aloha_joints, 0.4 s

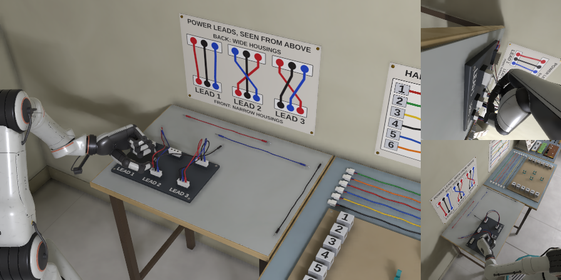R joints -49 25 121 -115 83 44, 564 177 840, 36 -87 -35, 92 38 0, 0, tips 24 55 155, 27 74 157, 9 64 89, -15 62 79, -31 59 72. Torso joints 380. Base. Camera -66 -1007 2030, 45 62 -64, 78 -62 -6
[-0.863, 0.443, 2.110, -2.002, 1.452, 0.761, 0.00, 0.024, 0.055, 0.155, 0.027, 0.074, 0.157, 0.009, 0.064, 0.089, -0.015, 0.062, 0.079, -0.031, 0.059, 0.072, 0.380, 0.000, 0.000, 0.000]

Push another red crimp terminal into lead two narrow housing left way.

[-0.868, 0.456, 2.104, -2.004, 1.465, 0.775, 0.00, 0.030, 0.079, 0.140, 0.031, 0.053, 0.143, 0.009, 0.064, 0.089, -0.015, 0.062, 0.079, -0.031, 0.059, 0.072, 0.380, 0.000, 0.000, 0.000]
